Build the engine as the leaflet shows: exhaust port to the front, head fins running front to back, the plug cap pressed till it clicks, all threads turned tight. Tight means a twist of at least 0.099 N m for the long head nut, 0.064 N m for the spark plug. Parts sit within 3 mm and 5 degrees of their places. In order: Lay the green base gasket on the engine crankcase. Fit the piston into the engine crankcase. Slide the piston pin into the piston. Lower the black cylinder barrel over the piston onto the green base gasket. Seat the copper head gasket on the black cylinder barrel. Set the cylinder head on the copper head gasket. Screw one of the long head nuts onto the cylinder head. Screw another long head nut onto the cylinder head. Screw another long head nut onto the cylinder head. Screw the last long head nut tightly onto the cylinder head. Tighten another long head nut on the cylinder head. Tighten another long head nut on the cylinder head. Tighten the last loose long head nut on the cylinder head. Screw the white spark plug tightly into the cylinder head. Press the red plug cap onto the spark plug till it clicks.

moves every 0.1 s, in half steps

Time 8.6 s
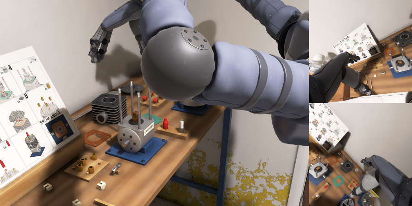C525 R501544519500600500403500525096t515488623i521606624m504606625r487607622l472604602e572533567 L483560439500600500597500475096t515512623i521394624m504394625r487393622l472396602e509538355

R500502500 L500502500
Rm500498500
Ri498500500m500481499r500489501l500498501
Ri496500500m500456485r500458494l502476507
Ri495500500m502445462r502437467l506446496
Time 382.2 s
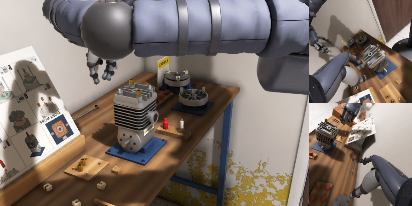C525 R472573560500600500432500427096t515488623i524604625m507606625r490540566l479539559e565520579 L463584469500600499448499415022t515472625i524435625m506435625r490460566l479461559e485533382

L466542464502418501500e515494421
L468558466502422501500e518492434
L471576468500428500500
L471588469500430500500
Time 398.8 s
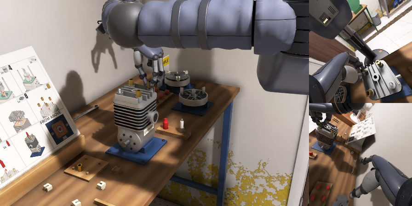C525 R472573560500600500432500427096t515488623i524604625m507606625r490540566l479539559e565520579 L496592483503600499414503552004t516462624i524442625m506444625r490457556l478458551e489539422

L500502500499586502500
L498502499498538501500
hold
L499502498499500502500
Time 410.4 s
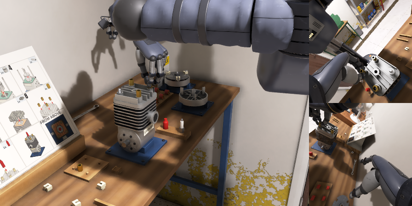C525 R472573560500600500432500427096t515488623i524604625m507606625r490540566l479539559e565520579 L496592483501600500432500573004t514463624i524444625m506445625r490457556l478459551e492536428

hold
hold
hold
hold
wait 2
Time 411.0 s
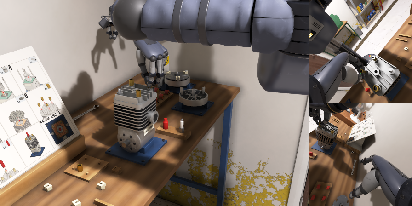C525 R472573560500600500432500427096t515488623i524604625m507606625r490540566l479539559e565520579 L496592483500600500432500574005t514464624i524443625m506444625r490457556l478459551e492536428

Lt499491497i499506497
hold
Lm500503499
Lt500491497i498506498
hold
Lt500490497
Li498507498m500504499
hold
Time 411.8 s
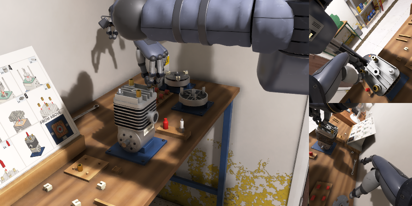C525 R472573560500600500432500427096t515488623i524604625m507606625r490540566l479539559e565520579 L496591483500600500432500574004t514464624i524444625m506445625r490457556l478459551e492536428

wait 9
Lt501492498i499505498m500502499
Lt500498500i500501500m500501500
L500502500t500501500i500499500m500499500
Lt500502500i500498500m500497500e500490500
Lt500503500i500496500m500496500
Lt500505500i500496500m500494500
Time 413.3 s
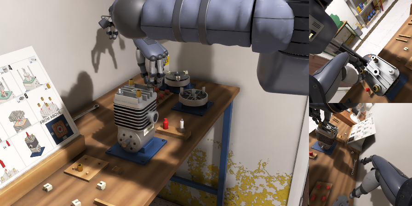C525 R472573560500600500432500427096t515488623i524604625m507606625r490540566l479539559e565521579 L496591483500600500432500574011t513466625i524440625m506441625r490457556l478459551e492536428

Lt501504500i500494500m500493500r500500503l501502503
Li500497500m501496500r500503506l500502505
Lt501501500r500501504
Lr500503504
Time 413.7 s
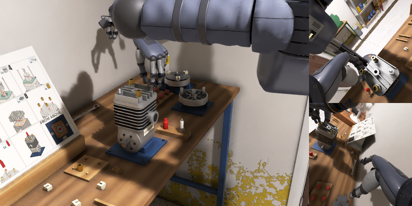C525 R472573560500600500432500427096t515488623i524604625m507606625r490540566l479539559e565521579 L496591483500600500432500574018t514470624i524437625m506436625r490459561l478461556e492536428

L500502500500488500500r500502503l501500502
L500504500500448500500r500501503
L499504498500406500500r500500502l500500502e477508440
L497502495500388500500l500500502
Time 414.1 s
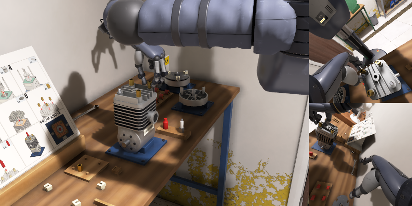C525 R472573560500600500432500427096t515488623i524604625m507606625r490540566l479539559e565521579 L496592483499600499406500535018t514470624i524437625m507436625r490460565l478461558e489537422

L497500497502384501500r500499502e473502402
L499502498502384499500
L501500498502384499500e484494390
L501502498500384500500l500500501
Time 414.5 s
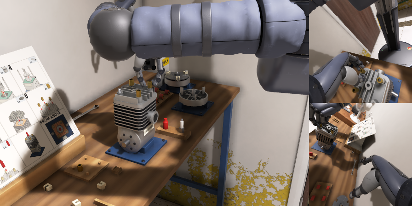C525 R472573560500600500432500427096t515488623i524604625m507606625r490540566l479539559e565520579 L496592482499600499412499452018t514470624i524437625m507436625r490460566l479461559e485538400

L501502498502388501500e497464402
L502502499502402499500
L502500499502416499500e506434448
L502500501502424501500
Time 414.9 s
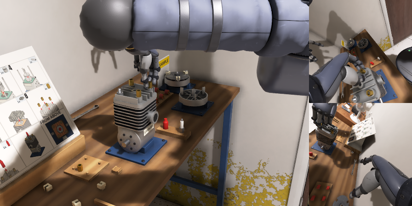C525 R472573560500600500432500427096t515488623i524604625m507606625r490540566l479539559e565521579 L496592482500600500464500407018t514470624i524437625m507436625r490459566l478461560e485529384

L502500501502432501500
L502502499500438500500
L502502499498442499500e505466503
L502504499498440499500e497520495
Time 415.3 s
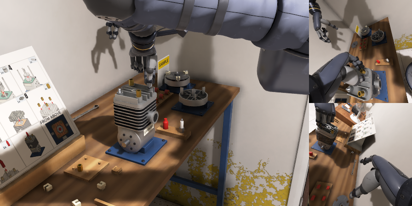C525 R472573560500600500432500427096t515488623i524604625m507606625r490540566l479539559e565520579 L497592482500600499508499400018t514470624i524437625m507436625r490459566l478461560e486517384

L500504500500428500500e490574489
L498502499502416501500e493576512
L498500501502404501500
L501500504500394500500
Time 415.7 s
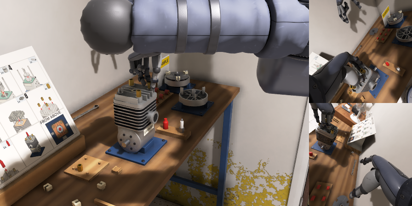C525 R472573560500600500432500427096t515488623i524604625m507606625r490540566l479539559e565521579 L496592482501600500567500426018t514470625i524437625m507436625r490459566l478461560e485531386

L501500504499386502500
L501502502498384501500e504502615
L502504501498384501500e512492617
Re500498500 L502504501498384499500e523460614
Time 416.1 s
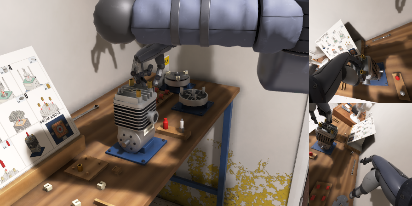C525 R472573560500600500432500427096t515488623i524604625m507606625r490540566l479539559e565520579 L497592482501600501600499502018t514470625i524437625m507436625r490459566l478461560e485533408

L502504501498384499500e527466600
L499500502498384501500
Re498496499 L502502501496410499500e520514555
L501502498498456499500
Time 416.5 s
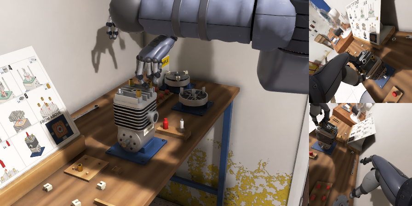C525 R472574560500600500432500427096t515488623i524604625m507606625r490540566l479539559e565520579 L497592483500600500574500567018t514470625i524437625m507436625r490459566l478461560e490532425

hold
hold
hold
hold
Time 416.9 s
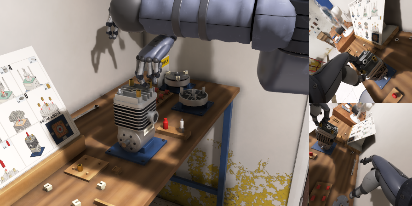C525 R472573560500600500432500427096t515488623i524604625m507606625r490540566l479539559e565520579 L497592482500600500573500568018t514470625i524437625m507436625r490459566l478461560e491532426

Lt501495500i500504500m500504500
Li500505500m500505500
Lt500495500i500506500m500505500
Lt500500499i500506500m500506500
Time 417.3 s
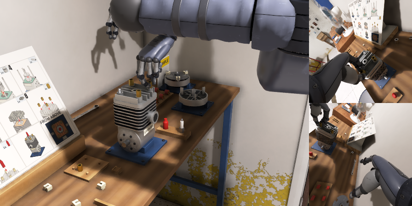C525 R472573560500600500432500427096t515488623i524604625m507606625r490540566l479539559e565520579 L497592483500600500573500568010t515466625i524442626m507441625r490459566l478461560e491532426

L500502500i500506500m500505500
Lt500498500i500503500m500501500
Lt501492499i499502499m499502499r500500499l501500499
Lt501487497i498503498m499504497r500500497l501500497
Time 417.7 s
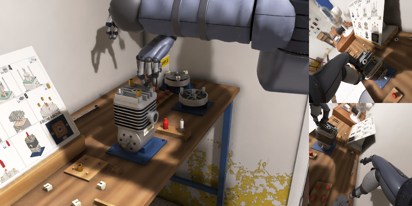C525 R472573560500600500432500427096t515488623i524604625m507606625r490540566l479539559e565520579 L497592483500600500573500568007t515466625i524444626m506443626r490459566l479461559e491532426

L502502501500506500500t501485495i498505497m499506497
L501504498500546500500t501491497i499505498m500504498r500500497l501500497
L499502498500590500500r500500497l500500497e480486445
L499502496500612500500t500492498
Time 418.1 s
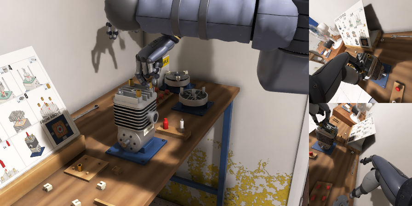C525 R473574560500600500432500427096t515488623i524604625m507606625r490540566l479539559e565520579 L497592483500600500595500530006t516465624i524444625m506443625r491460562l479461555e489530421

L499502498500614500500t500490497m500505498r500500497l500500498
L499502498500614500500t500489497i499506498r500500497l500499498
L501502498500614500500t500487496l500499498e486472391
L499502498500616500500r499499497l500499498
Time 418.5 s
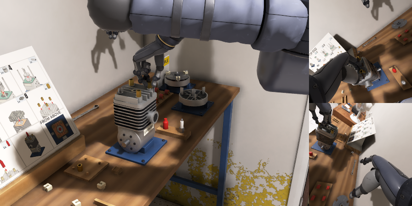C525 R472573560500600500432500427096t515488623i524604625m507606625r490540566l479539559e565520579 L497592482500600499585500447006t516464624i524444625m506443625r491460559l479460553e485526401

L499502498501614498500i498506498m500506497l500499498e501480397
L499502498502598499500
L499502498502584499500
L499504498501576498500i498507497r500498499l500499499e508470471
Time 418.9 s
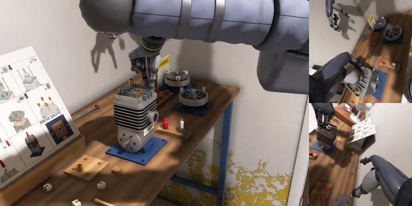C525 R472574560500600500432500427096t515488623i524604625m507606625r490540566l479539559e565520579 L497592482500600499530500405006t516464624i524444626m507443625r490459557l478459551e485523384

L498504499501570498500
L498502499501564498500
L498502499501562498500e497526495
L498502499502564501500e493578494
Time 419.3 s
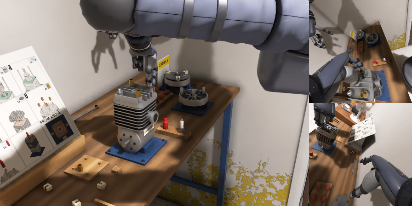C525 R472573560500600500432500427096t515488623i524604625m507606625r490540566l479539559e565520579 L497592482500600499482499402006t516464624i523444625m507443625r490457556l478458550e486522383

L498502499502572501500t499490496i499506498m499506497e495612505
L498502499500580500500t499492498i499504499m499504498e499610527
L498502499500590500500t499492497i499505498
L498504501500604500500t499491497i499506498m500506498
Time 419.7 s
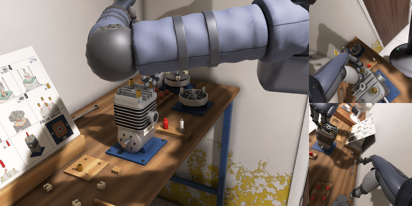C525 R472573560500600500432500427096t515488623i524604625m507606625r490540566l479539559e565520579 L497592482500600500428500431006t515464624i524443625m506442625r490457556l478458550e485543387

L498504501499614502500t499492498m500505498
L499502502499616502500t499491497m500506497e506490609
L499502502499616502500t500489496i499506498e511474613
L499502502499616502500t500488496m500506497
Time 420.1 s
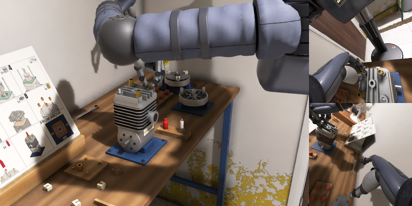C525 R472574560500600500432500427096t515488623i524604625m507606625r490540566l479539559e565520579 L496592482501600501400500509006t515465624i524444625m506443625r490457556l478458550e486543409

L499502502499616502500e524464597
L499502502499616502500i498506498e526454590
L500502500497590503500
L500502500497544503500
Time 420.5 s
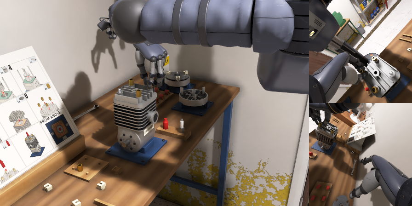C525 R472573560500600500432500427096t515488623i524604625m507606625r490540566l479539559e565520579 L496592483501600500431501572006t515465624i524444625m506443625r490457556l478458550e491538426

L500502500e503484511
hold
hold
Lt499492498i499504499m500504499
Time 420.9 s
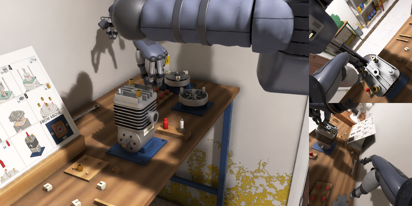C525 R472573560500600500432500427096t515488623i524604625m507606625r490540566l479539559e565521579 L496592482500600500432501573006t515465624i524444625m506443625r490457556l478458550e492536428

hold
hold
Li499505498m500504498
hold
hold
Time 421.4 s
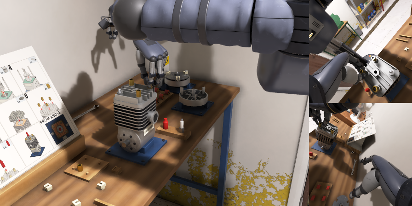C525 R472573560500600500432500427096t515488623i524604625m507606625r490540566l479539559e565520579 L496592482500600500432500573006t515465625i524444626m506443625r490457556l478458550e492536428

hold
hold
hold
hold
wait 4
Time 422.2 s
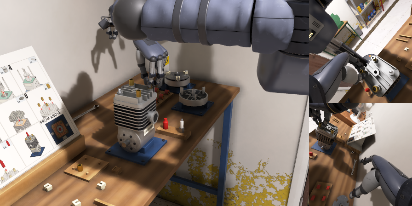C525 R472573560500600500432500427096t515488623i524604625m507606625r490540566l479539559e565520579 L496592482500600500432500573006t515465624i524444625m506443625r490457556l478458550e492536428

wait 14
Li499504498
Lt500496499i500502499m500502499
Lt500501500i500499500m500499500
Lt500502500i500498500m500498500
Lt500503500i500497500m500497500
Lt500504500i500496500m500496500
Li500494500m500496500r500501502l500501502
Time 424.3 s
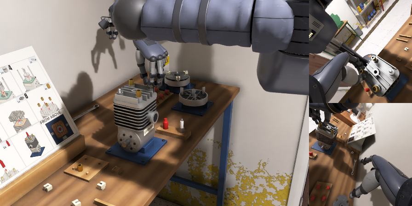C525 R472573560500600500432500427096t515488623i524604625m507606625r490540566l479539559e565520579 L496592483500600500432500573013t515468625i524441625m506439625r490457556l478458550e492536428

Lr500501504l500501503
Lr500503505l501502506
Lr500501506l501501503
Ll501502503
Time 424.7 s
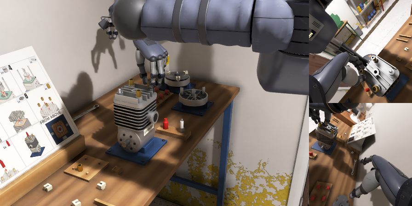C525 R472573560500600500432500427096t515488623i524604625m507606625r490540566l479539559e565520579 L496592483500600500432500573019t515470625i524436625m506436625r490460562l478460556e492536428

L500502500502472501500r500500504l501501503
L500502500502426501500r500500502l500501504
L499502498500394500500r500500502l500500502e474510427
L499502496501384498500l500500501
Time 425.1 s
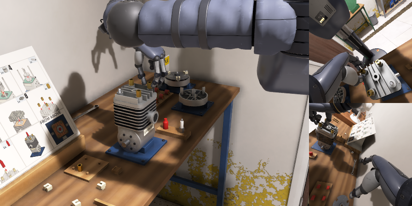C525 R472573560500600500432500427096t515488623i524604625m507606625r490540566l479539559e565520579 L496592483499600500406499535019t515470625i524436625m506436625r490460565l479461559e488538419

L499502496502384499500e475504394
L501502498502384501500
L501500498500384500500e489486387
L501502498501384498500
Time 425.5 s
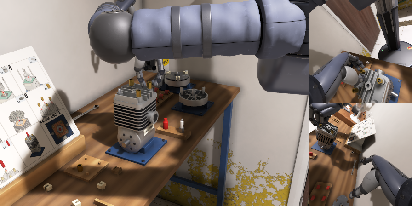C525 R472573560500600500432500427096t515488623i524604625m507606625r490540566l479539559e565520579 L496592482499600499412499452019t515470625i524436625m506436625r490460566l479461559e484539397

L501502498502394499500e500462413
L502502499502410501500e503442441
L502500499502420501500
L502500501502428501500
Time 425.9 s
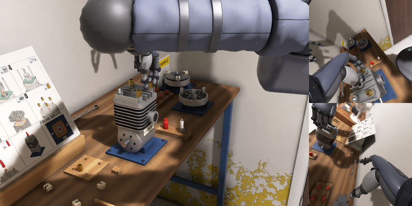C525 R472573560500600500432500427096t515488623i524604625m507606625r490540566l479539559e565520579 L496592482500600499464499407019t515470625i524436625m506436625r490460566l479461559e485529383

L502502501502434501500
L502502499500436500500e504468493
L502502499499436498500e499522496
L502504501500426500500e495560497
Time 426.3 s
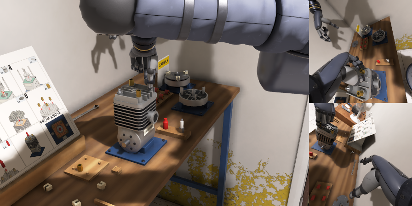C525 R472573560500600500432500427096t515488623i524604625m507606625r490540566l479539559e565520579 L497592482500600499512499401019t515470625i524436625m506436625r490460566l479461559e485525381

L498502499500414500500
L498500501502404501500
L499500504499394502500
L501502504499386502500
